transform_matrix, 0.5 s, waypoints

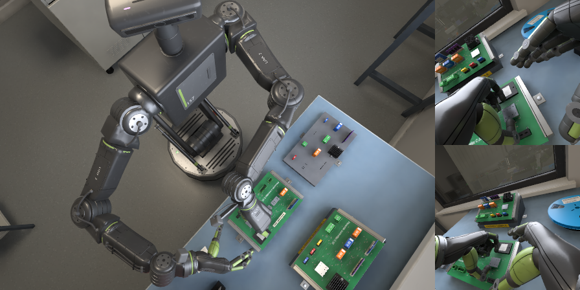R 498 -282 104, -2 85 -53, 100 3 1, 96, tips 15 -12 123, 21 106 124, 4 106 125, -13 107 122, -28 104 102. L 509 -212 44, 0 -14 -99, -100 1 0, 22, tips 17 -21 106, 16 -73 108, 6 -43 74, -10 -40 66, -21 -39 59. Base. Camera 433 -226 842, -23 17 -96, 74 67 -6
right matrix: -0.019 1.000 -0.018 0.498 0.525 0.025 0.851 -0.282 0.851 0.006 -0.525 0.104; gripper: 0.096; thumb: 0.015 -0.012 0.123; index: 0.021 0.106 0.124; middle: 0.004 0.106 0.125; ring: -0.013 0.107 0.122; little: -0.028 0.104 0.102
left matrix: -0.007 -1.000 0.000 0.509 -0.991 0.007 -0.135 -0.212 0.135 -0.001 -0.991 0.044; gripper: 0.022; thumb: 0.017 -0.021 0.106; index: 0.016 -0.073 0.108; middle: 0.006 -0.043 0.074; ring: -0.010 -0.040 0.066; little: -0.021 -0.039 0.059
base: 0.000 0.000 0.000

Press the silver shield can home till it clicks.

left matrix: -0.007 -1.000 0.001 0.510 -0.991 0.007 -0.136 -0.212 0.136 -0.002 -0.991 0.037; gripper: 0.018; thumb: 0.018 -0.028 0.107; index: 0.018 -0.066 0.108
